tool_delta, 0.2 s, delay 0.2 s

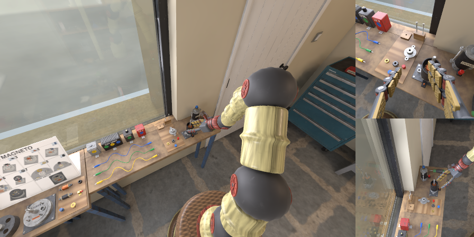R 99 777 580, -55 73 40, 59 0 81, 62. Camera 947, 0 76 65, 100 0 0

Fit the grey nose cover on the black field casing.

R532470538531469457493
